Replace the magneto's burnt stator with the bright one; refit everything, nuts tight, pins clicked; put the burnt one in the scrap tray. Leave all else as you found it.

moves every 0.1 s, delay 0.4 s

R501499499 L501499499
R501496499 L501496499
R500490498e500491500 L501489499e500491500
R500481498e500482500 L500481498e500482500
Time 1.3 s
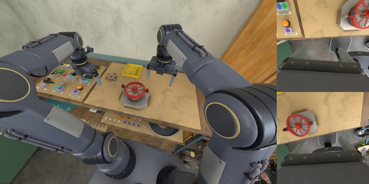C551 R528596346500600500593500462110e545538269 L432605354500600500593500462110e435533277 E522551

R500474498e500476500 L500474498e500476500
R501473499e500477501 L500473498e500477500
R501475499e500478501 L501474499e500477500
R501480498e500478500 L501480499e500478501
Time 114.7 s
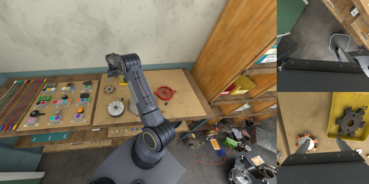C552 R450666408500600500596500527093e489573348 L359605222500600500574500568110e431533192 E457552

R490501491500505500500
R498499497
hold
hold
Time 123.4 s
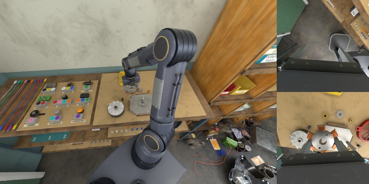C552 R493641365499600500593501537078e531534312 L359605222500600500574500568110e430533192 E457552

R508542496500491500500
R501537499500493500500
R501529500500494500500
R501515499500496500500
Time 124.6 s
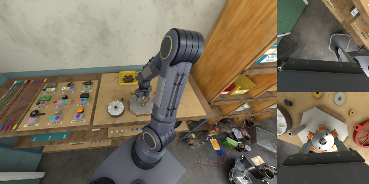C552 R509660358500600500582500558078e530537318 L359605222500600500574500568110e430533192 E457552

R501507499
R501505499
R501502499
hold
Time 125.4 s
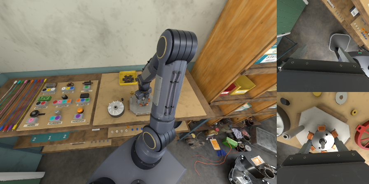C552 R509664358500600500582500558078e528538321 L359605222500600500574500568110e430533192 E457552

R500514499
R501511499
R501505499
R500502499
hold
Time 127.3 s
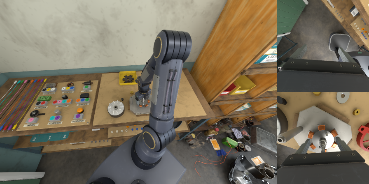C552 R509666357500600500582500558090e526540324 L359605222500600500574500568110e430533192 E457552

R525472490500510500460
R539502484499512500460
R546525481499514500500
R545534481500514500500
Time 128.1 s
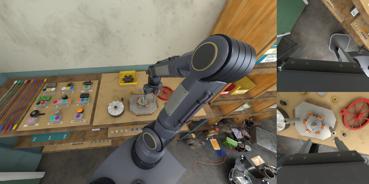C552 R527648350499600500593501537066e545533299 L359605222500600500574500568110e430533192 E457552

R528530489500512500500
R517525493500509500500
R509516496500505499500
hold
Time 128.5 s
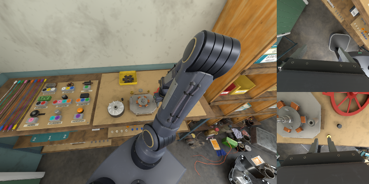C552 R544663343499600500598501518032e540534308 L359605222500600500574500568110e430533192 E457552

hold
hold
hold
hold
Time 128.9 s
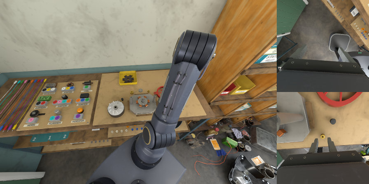C552 R548670341500600500600500510032e538537317 L359605222500600500574500568110e430533192 E457552

R500511499
R499521498
R499524498
R500518499
R500509499
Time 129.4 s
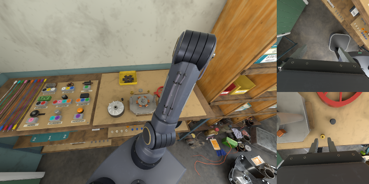C552 R548670341500600500600500510032e538537317 L359605222500600500574500568110e430533192 E457552

hold
R500500500
R501500500500500501468
hold
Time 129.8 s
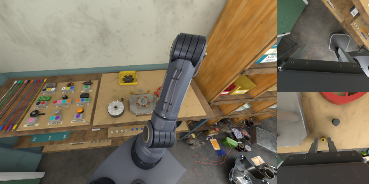C552 R548679341500600500600500510032e540544327 L359605222500600500574500568110e430533192 E457552

hold
hold
hold
R500499499
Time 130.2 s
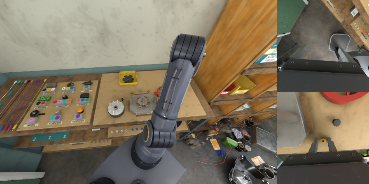C552 R548679341500600500599500510032e540544328 L359605222500600500574500568110e430533192 E457552

R500497499
R497487500501496500500
R492477501501491500500
R480469504500485500500
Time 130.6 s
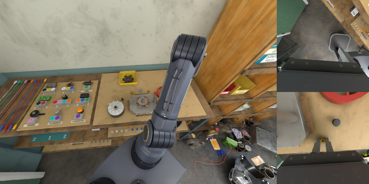C552 R548679341500600500600501510017e540544327 L359605222500600500574500568110e430533192 E457552

R467467507499482499500
R458468510500481499500
R454471511500481500500
R453473511500481501500
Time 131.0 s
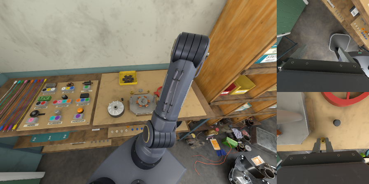C552 R546674341499600501599500516017e539540322 L359605222500600500574500568110e430533192 E457552

R453475511500480501500
R456485511500481500500
R461497509500481500500
R475512505500484501500
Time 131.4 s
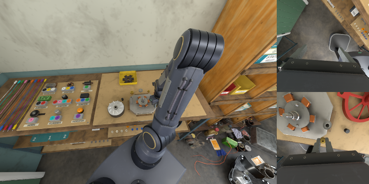C552 R531662345500600500592500540017e537534309 L359605222500600500574500568110e430533192 E457552

R490520502500487501500
R500516500
hold
hold
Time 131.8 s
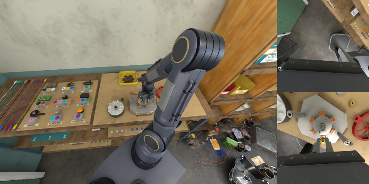C552 R511656350501600500575500566017e532534311 L359605222500600500574500568110e430533192 E457552

hold
R500499499500499500500
hold
R500500500
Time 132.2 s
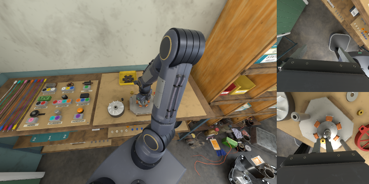C552 R510661350500600500569500572017e529535315 L359605222500600500574500568110e430533192 E457552

R501502500
R501505500
R501507499
R501508499
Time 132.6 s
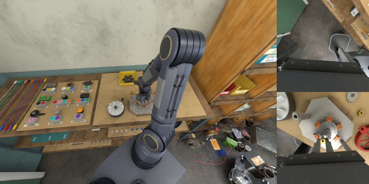C552 R510661350500600500569500573017e529535315 L359605222500600500574500568110e430533192 E457552

R501508499
hold
hold
R500501499500520500500
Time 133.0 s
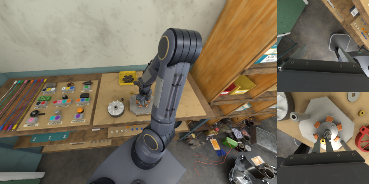C552 R510664350500600500569500573017e527536318 L359605222500600500574500568110e430533192 E457552

R500501499500540500500
R499501498500551500500
R499501498500551500500
R499501499500551501500
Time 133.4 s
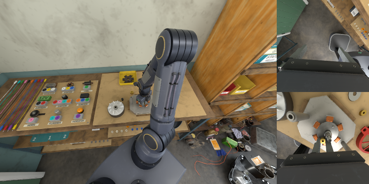C552 R510665351500600500570500572017e526536318 L359605222500600500574500568110e430533192 E457552

R499501499500552501500
R498501499500551500500
R498501499500548500510
R498501499500532500508
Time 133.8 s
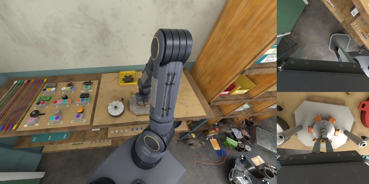C552 R510665350500600500598500520017e522536318 L359605222500600500574500568110e430533192 E457552

R499501499
hold
R501498499
R501491499
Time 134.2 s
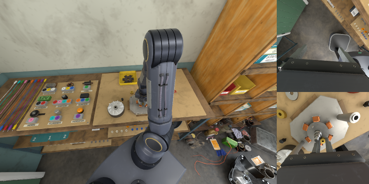C552 R509665350500600500584500446018e514536317 L359605222500600500574500568110e430533192 E457552

R501485500500497501500
R501488500500481501500
R502495501500463500475
R502499501500452500500
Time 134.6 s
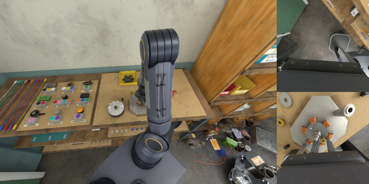C552 R509665350500600500581500442025e514536317 L359605222500600500574500568110e430533192 E457552

R501499501500452500500
R501499500500468500500
R501500499500488500500
hold
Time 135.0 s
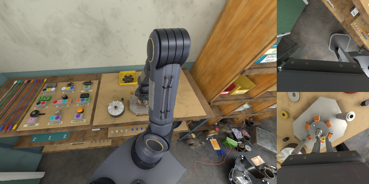C552 R509661351500600500593500465011e520534314 L359605222500600500574500568110e430533192 E457552

hold
R501503499
R501506499
R500507499
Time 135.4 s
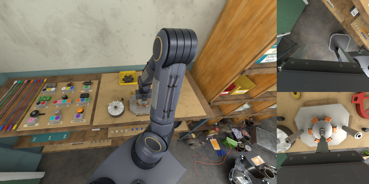C552 R510661351500600500600500510000e524535314 L359605222500600500574500568110e430533192 E457552

R500506500
hold
hold
hold
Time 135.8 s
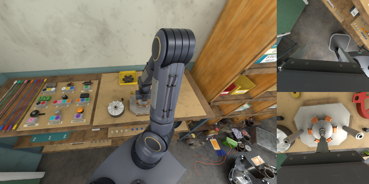C552 R510662351500600500600500510000e523535315 L359605222500600500574500568110e430533192 E457552

R495506496506500494500e474499496
R491506494509500489500e455499489
R492506498501500490500
R496506503489500495500
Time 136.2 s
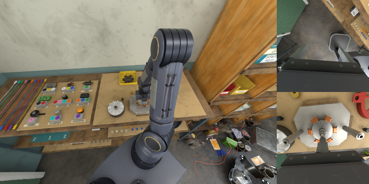C552 R510663351500600500600500509000e522535316 L359605222500600500574500568110e430533193 E457552

R503506506483501503500
R509506506485501512500
R513506500494501517500
R512506493502501518500
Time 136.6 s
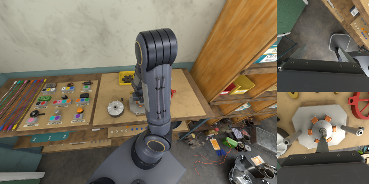C552 R508662351513599504599486509000e511535313 L359605222500600500574500568110e430533193 E457552

R506506487510500514500
R500507483515501508500
R493507485515501499500
R488507489512501492500e478496494
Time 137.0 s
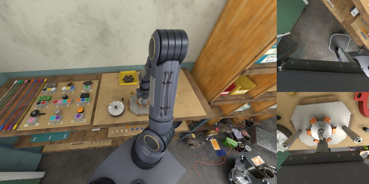C552 R511662352497599489600504509000e521537320 L359605222500600500574500568110e430533192 E457552

R485506497506500487500e456499501
R485506505500500484500e443503506
R491505512493500485500e454508515
R498505515486500489500e476513525
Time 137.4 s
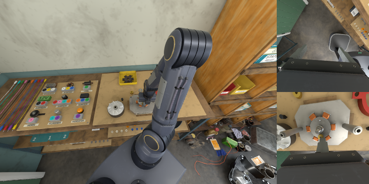C552 R511663348490599509599509509000e530534313 L359604222500600500574500568110e430533193 E457552

R507505512483500498500
R513505508483501507500
R516505500489501514500
R516505492497501518500
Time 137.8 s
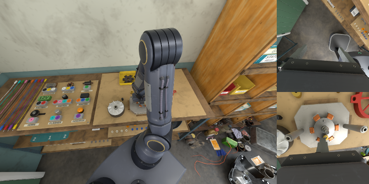C552 R508663351513599504599487509000e513535315 L359605222500600500574500568110e431533193 E457552

R510506487507501516500
R503506483513501511500
R496507484515501502500
R490507488513501494500e488495492
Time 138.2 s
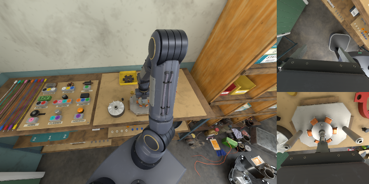C552 R511663352500599488600501510000e521537320 L359605222500600500574500568110e431533192 E457552

R486506494509500490500e468497500
R485506503503500486500e452501506
R488505510497500484500
R495505516490500487500
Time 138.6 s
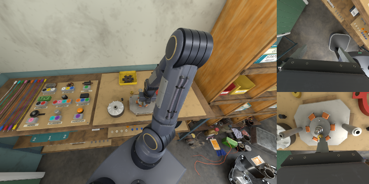C552 R511663348489599507599510509000e532535314 L359605222500600500574500568110e430533192 E457552

R501505517484500494500
R510505511483501503500
R515505505486501511500
R516505496494501517500
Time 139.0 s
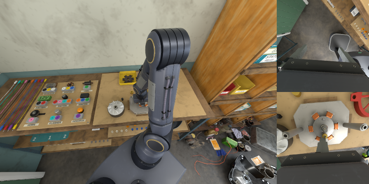C552 R507663350511599506599488509000e516535315 L359605222500600500574500568110e431533193 E457552

R513506489502501518500
R506506484510501514500
R499506483515501506500
R493507487515501498500
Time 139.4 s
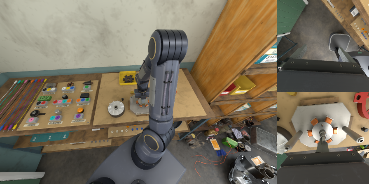C552 R511663352500599488600501509000e525538321 L359605222500600500574500568110e431533192 E457552

R488507492513500492500
R486506499506500488500
R486506506500500484500
R492505513493501484500
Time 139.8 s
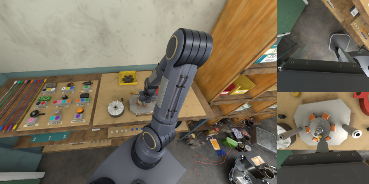C552 R512663348488599504599512509000e533535315 L359605222500600500574500568110e430533192 E457552

R499505516486501489500
R507505513483501499500
R514505509484500508500
R517505500490500514500
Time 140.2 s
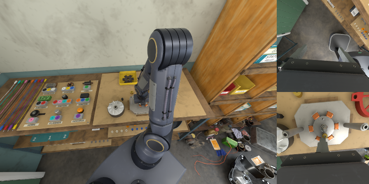C552 R508663348507599511599492509000e520534313 L359605222500600500574500568110e430533193 E457552

R517505492497501518500
R512506487507501516500
R504506484514501510500
R496507486516501501500
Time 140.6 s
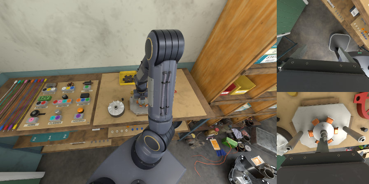C552 R509663352506599489599495510000e519537321 L359605222500600500574500568110e431533192 E457552

R491507490513501494500e488496494
R488507494509500490500e471497500
R487506501504500487500e455500506
R488506508498500484500e449505511
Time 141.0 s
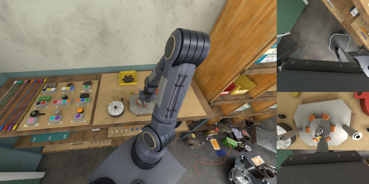C552 R512663349487599502599513509000e532536316 L359605222500600500574500568110e430533192 E457552

R494505514490500487500e466510521
R500505516484500493500e488514528
R509505512482501503500
R514505505485501511500
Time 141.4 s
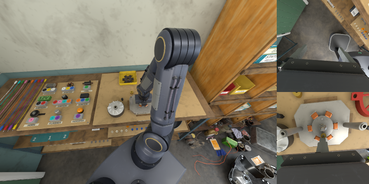C552 R508664348503599512600496509000e524534313 L359605222500600500574500568110e430533193 E457552

R515505497493501516500
R514506490501501517500
R507506485510501514500
R500506482515501507500
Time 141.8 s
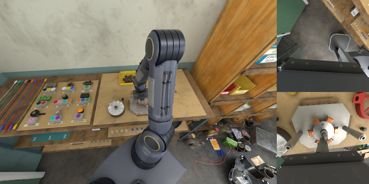C552 R510663352506599489599495510000e523538322 L359605222500600500574500568110e431533192 E457552

R493507485514500499500
R488507490512500493500e481497496
R485506496507500489500e465499503
R484506502501500485500e453502509
